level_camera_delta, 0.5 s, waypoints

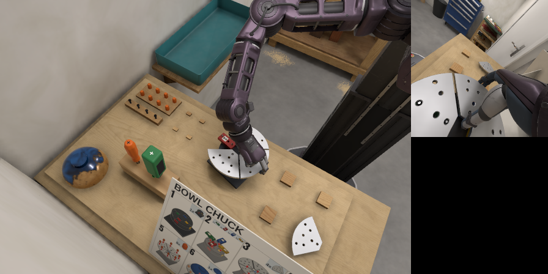R 154 738 357, 2 100 0, 69 -1 -72, 76, tips 13 -6 104, 20 83 105, 6 83 105, -8 36 47, -19 35 42. Base. Camera 854, 1 86 51, 100 -2 0

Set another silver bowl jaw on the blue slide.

R500503500500500500504t500494499i501505499m500506500r500500500l500500500 B500500500
